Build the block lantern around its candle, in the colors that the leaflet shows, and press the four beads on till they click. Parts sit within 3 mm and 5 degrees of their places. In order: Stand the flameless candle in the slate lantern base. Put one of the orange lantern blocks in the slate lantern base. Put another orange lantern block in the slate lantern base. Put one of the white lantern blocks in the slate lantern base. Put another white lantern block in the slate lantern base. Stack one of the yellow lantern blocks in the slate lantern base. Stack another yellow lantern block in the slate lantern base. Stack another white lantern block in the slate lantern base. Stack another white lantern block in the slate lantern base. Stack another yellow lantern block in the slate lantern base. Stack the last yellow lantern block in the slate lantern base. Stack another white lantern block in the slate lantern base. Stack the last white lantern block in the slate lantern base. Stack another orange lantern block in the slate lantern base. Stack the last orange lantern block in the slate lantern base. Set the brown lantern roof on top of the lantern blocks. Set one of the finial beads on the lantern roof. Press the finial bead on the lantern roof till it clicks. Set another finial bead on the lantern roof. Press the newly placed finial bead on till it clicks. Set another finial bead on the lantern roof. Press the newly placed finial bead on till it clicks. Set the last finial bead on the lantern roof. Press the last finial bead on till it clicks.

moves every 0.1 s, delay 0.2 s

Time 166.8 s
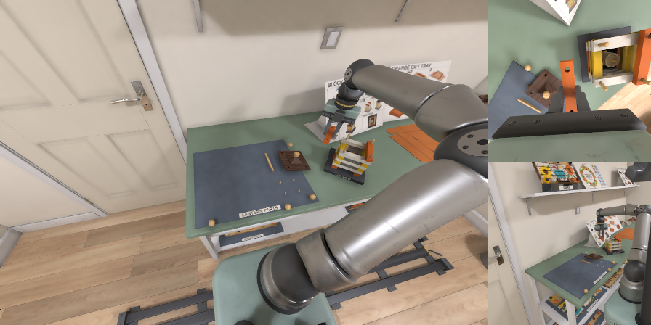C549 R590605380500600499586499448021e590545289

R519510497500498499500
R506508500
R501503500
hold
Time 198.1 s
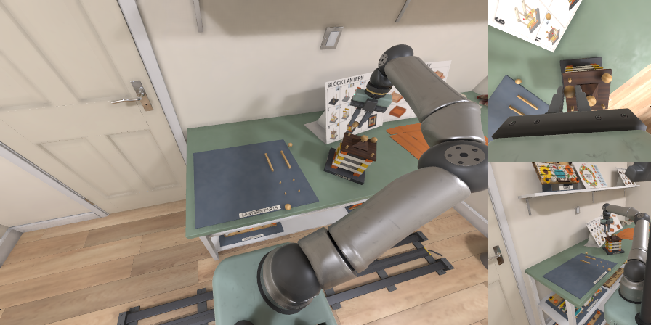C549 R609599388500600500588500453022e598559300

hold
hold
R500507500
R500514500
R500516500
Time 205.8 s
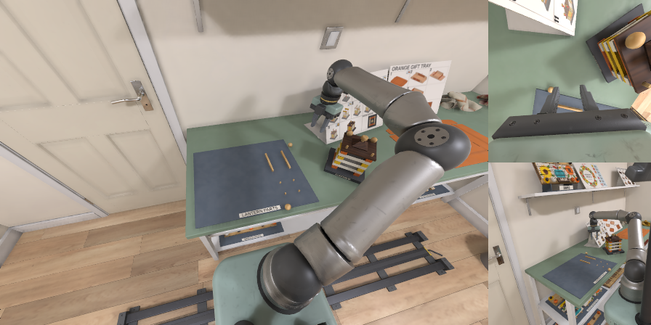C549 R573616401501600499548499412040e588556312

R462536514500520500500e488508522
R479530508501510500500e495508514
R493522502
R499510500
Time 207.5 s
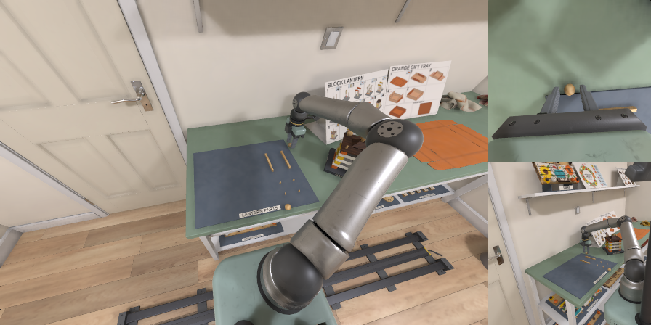C549 R556644406501600499522499402040e585564323

hold
R500500500501500500461
hold
R500499500500500500500
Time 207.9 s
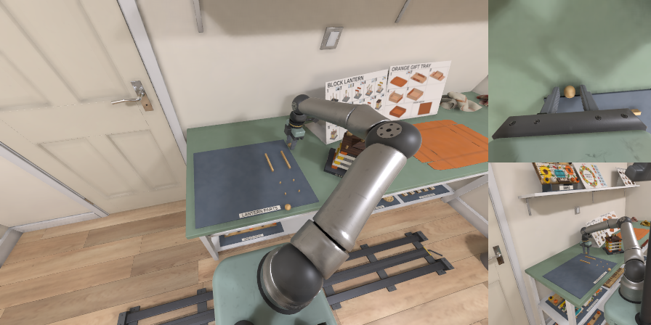C549 R556645406501600500522499402039e585564323

hold
R500500500
hold
hold
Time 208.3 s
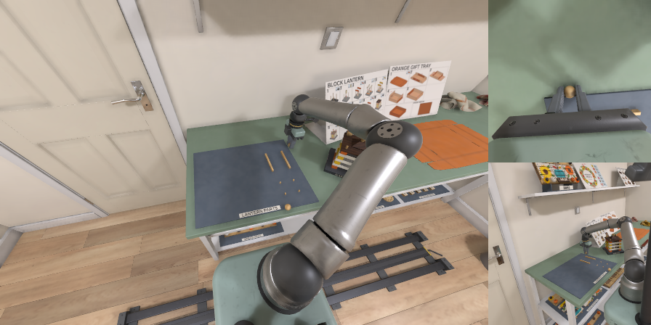C549 R556645406501600500522500402022e585564323

hold
R500491500
R502480499500499500500
R512469491500495500500e504488484
R523463482500491500500e511486474
R532463474500487500500e514485466
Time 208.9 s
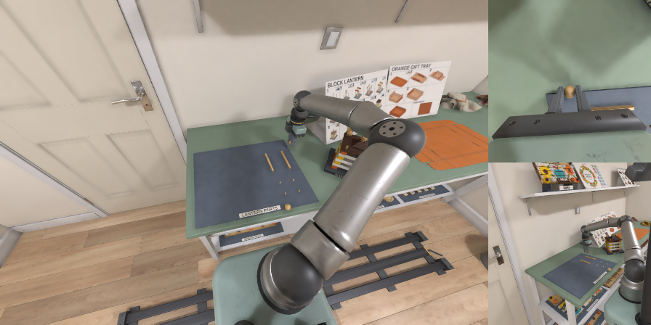C549 R559636404501600500525500403022e585560319

R537467471499485500500e515486463
R540469469499484500500e515488462
R540468468499484500500e514490462
R539468468499484500500e511492463
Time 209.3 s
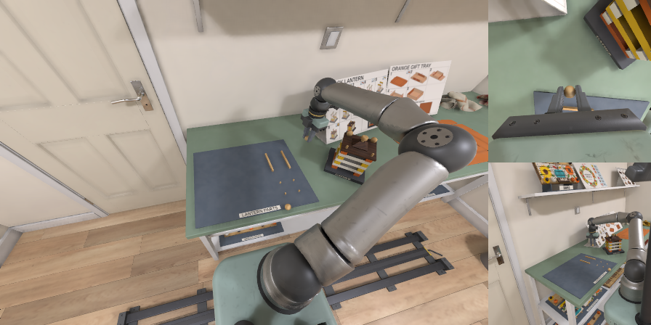C549 R575621392501600501546500411022e592554303

R539469469500484500500e509494465
R540469469500485500500e508496467
R540469469499487500500e507497470
R541472469499486500500e507499472
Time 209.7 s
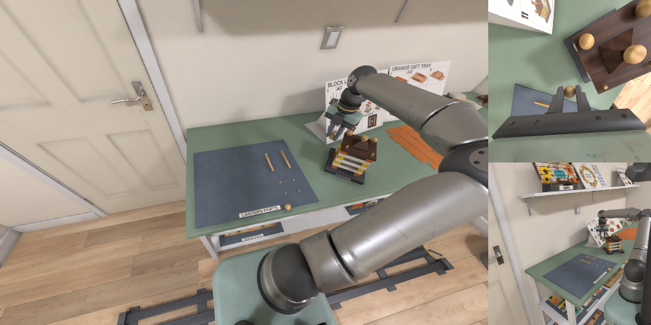C549 R592606378500600501566500425022e596551287

R542476467500485500500e507501472
R543485466500483500500e509506472
R540495469499482499500e511510475
R527506479499488499500
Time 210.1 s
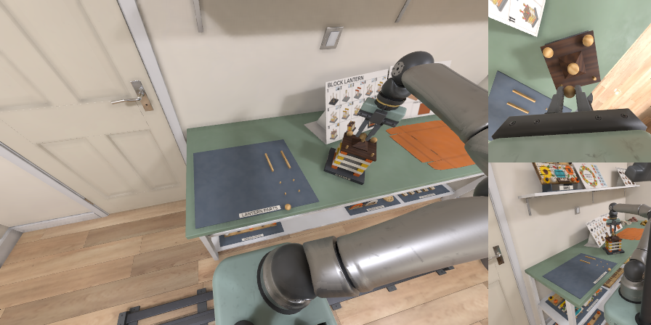C549 R611596363500600501582501443022e600552274

R512513490500495500500
R503510498
hold
R500500500
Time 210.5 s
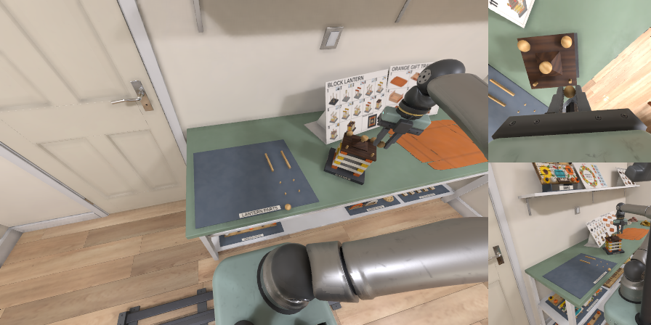C549 R619599357500600501588500453022e603555269

hold
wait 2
R500507500
R500514500
R500517500
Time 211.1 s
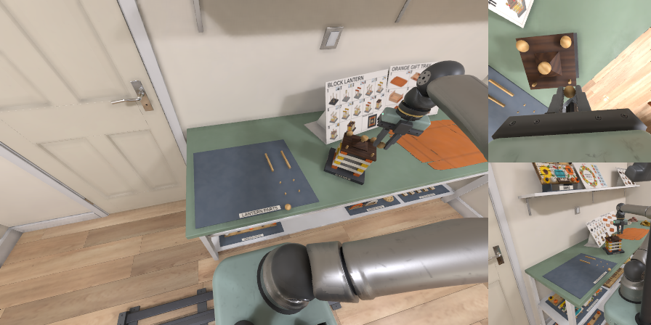C549 R619601357500600501588500452022e603555268

R500516500e505507498
R500512500e505507499
R500509500
R499508500
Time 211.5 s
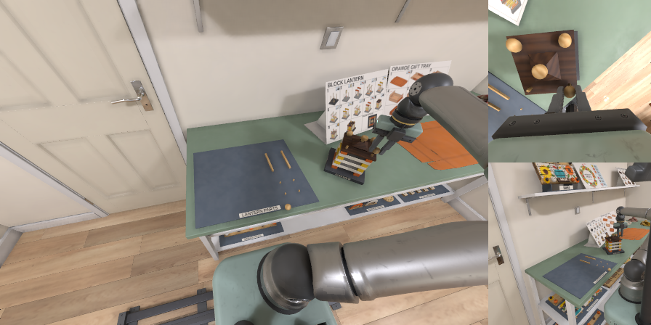C549 R619607357500600501588500452022e605558268

R500507500
R500504500
R500501500
hold
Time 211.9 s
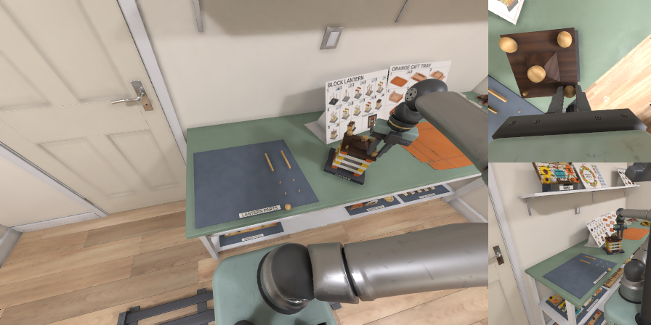C549 R619610357500600501588500452022e606558267

hold
R500500500500500500510
R500500500500500500508
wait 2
R500495500
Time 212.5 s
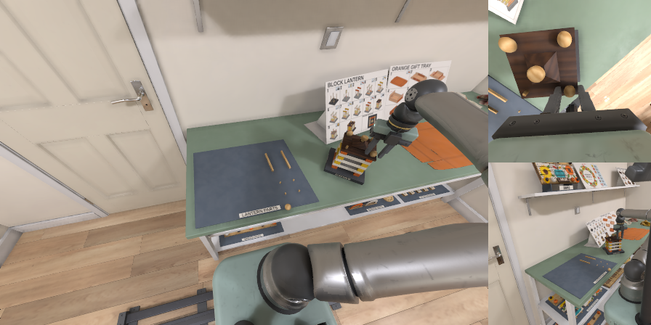C549 R619610357500600501588500452030e606558267

R500487500
R500485501
R500492501499500500500
R500497500
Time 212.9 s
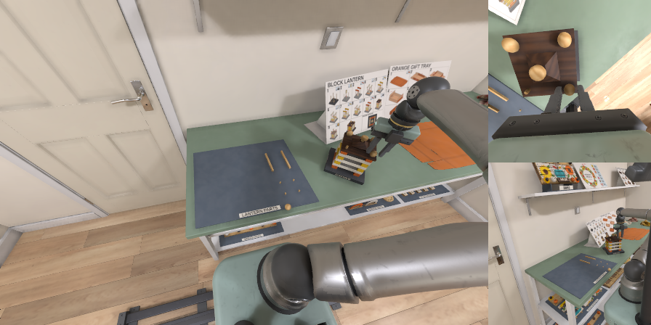C549 R619607357500600501588500452030e604557268

hold
hold
R500501500500500500470
hold
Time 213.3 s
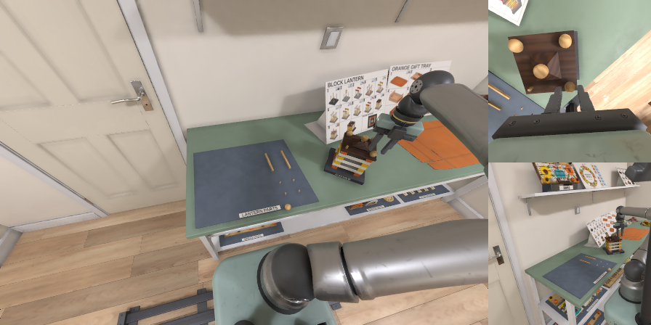C549 R619605357500600500588500452030e604556268

hold
hold
hold
R500503500
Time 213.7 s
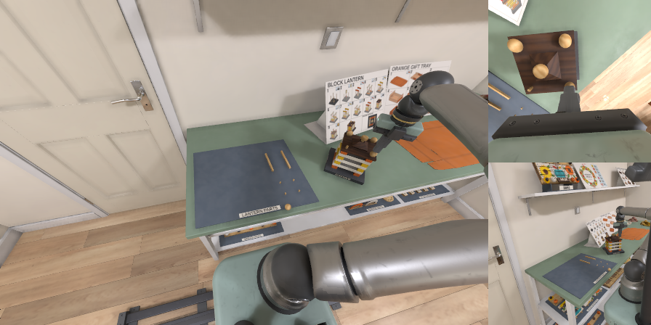C549 R619605357500600500588500452000e604556268

R500507500
R500509500e504506498
R501511500
R501512500
R500510500
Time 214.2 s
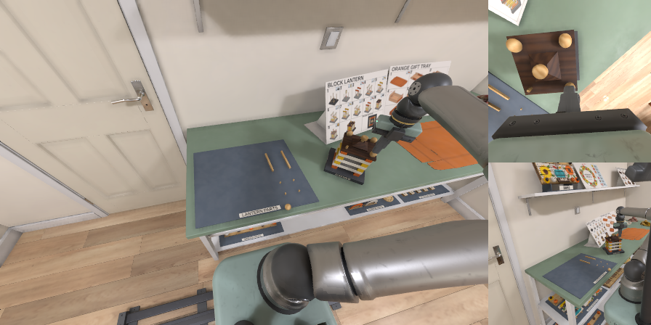C549 R619606357501600501588500453000e605557268

R500505500
R500500500
R500498500
R500498500500500500530
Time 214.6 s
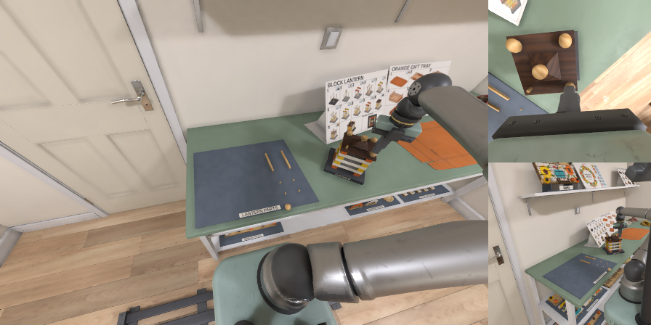C549 R619606357500600500588500452000e605557268

hold
hold
hold
R500501500
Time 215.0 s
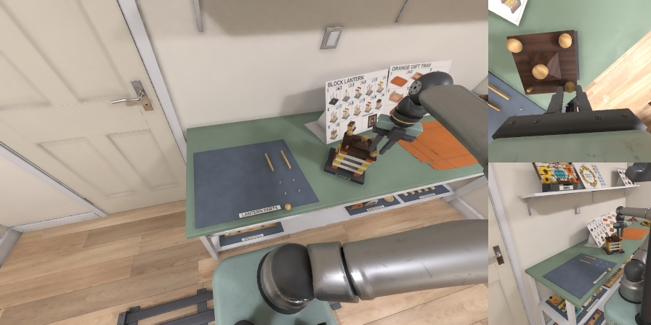C549 R619606357500600500588500452030e604557268

R500507500
R500513500
R501510500
R501505499
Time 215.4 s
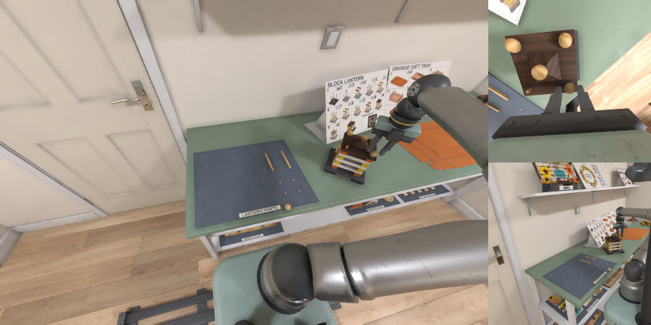C549 R619609357500600500588500452030e605557268

hold
R500500500
R500500501500500500470
hold
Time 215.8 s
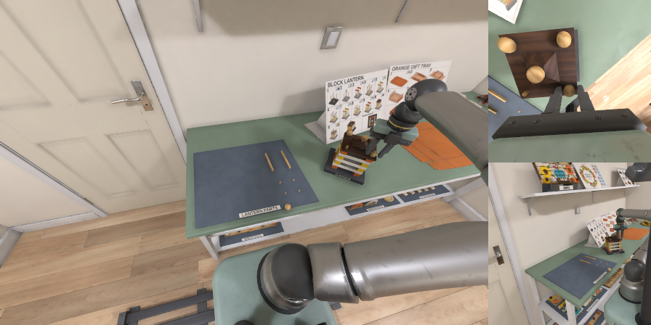C549 R619610357500600500588500452030e605558268

R500500500
hold
hold
R500499500
R500498500
hold
hold
R500500500
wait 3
R500500500500500500512
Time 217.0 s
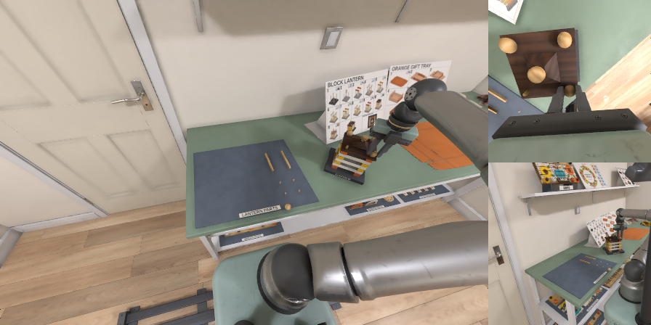C549 R619610357500600500588500452022e605558268

hold
hold
hold
R500497500
R500488500
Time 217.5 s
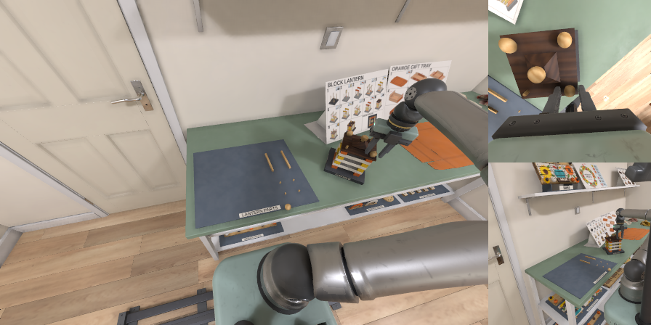C549 R619610357500600500588500452034e605558268

R500480500
R500477500
R500481500
Re499499500
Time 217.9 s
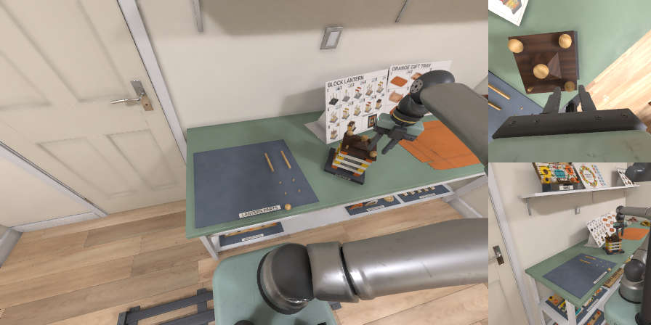C549 R619602357500600500588500452034e603555269

R500498500
hold
hold
hold
